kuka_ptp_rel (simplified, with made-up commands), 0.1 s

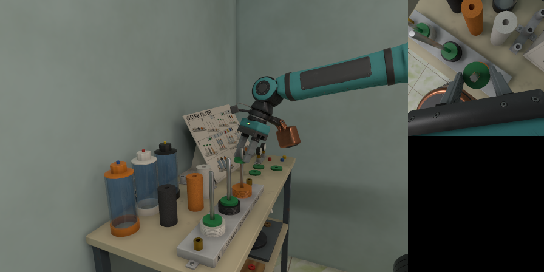R joints -6 -13 115 22 65 119, 558 132 158, 21 37 -91, 87 -49 0, 50. Camera 119 827 421, 64 -74 -23, -76 -65 -3

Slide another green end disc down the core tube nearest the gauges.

PTP_REL {A1 0.03, A2 0.34, A3 1.52, A4 0.42, A5 -1.70, A6 -0.86}
GRIP(40.4)
